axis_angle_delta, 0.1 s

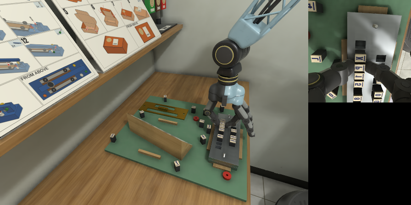R 677 50 67, -6 0 -100, -100 1 6, 13, tips 0 -19 176, 30 95 176, 0 17 178, -30 99 175. Camera 696 590 511, 37 -74 -56, -91 -40 -8

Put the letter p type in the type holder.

position: 0.0 0.0 0.0; gripper: 0.0; thumb: 0.0 0.1 0.0; index: 0.0 0.1 0.0; middle: 0.0 -0.4 -0.1; ring: 0.0 0.0 0.0
